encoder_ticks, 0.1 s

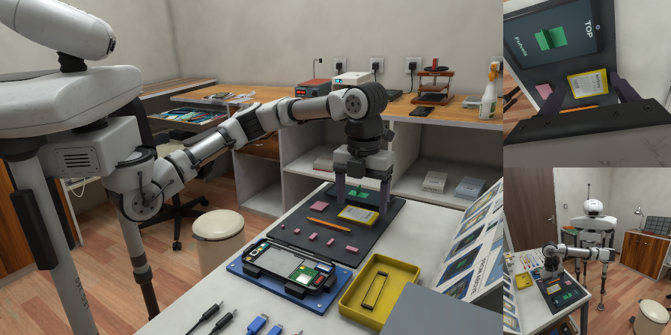R joints -42 106 76 89 73 103 72, 762 -50 40, 0 0 -100, 83 -56 0, 82. Torso joints 380. Base. Camera 601 -732 419, -9 92 -38, 99 7 -9
1575,3259,2916,3065,2882,3223,2870,82,380,0,0,2048

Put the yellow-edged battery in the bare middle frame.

1575,3256,2919,3069,2885,3219,2867,82,380,0,0,2048
